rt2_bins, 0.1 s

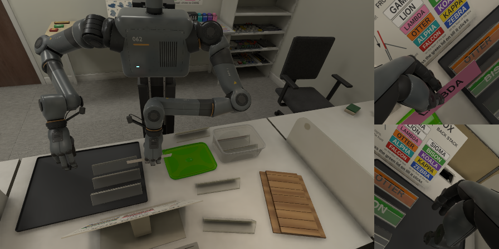R 387 -337 156, 1 2 -100, 99 17 1, 43, tips 16 17 124, 26 77 125, 6 76 125, -13 40 66. L 383 -45 133, -34 -6 -94, -94 -1 34, 0, tips 17 -41 124, 24 -55 125, 6 -53 125, -13 -52 121. Base. Camera 915 -9 814, -72 15 -68, 14 99 7

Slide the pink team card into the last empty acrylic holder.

0 128 128 128 128 128 128 141 128 128 128 128 128 128 128 128 128 128 128 128 124 109 125 128 130 130 255 128 128 128 128 128 128 128 128 128 128 128 128 128 128 128
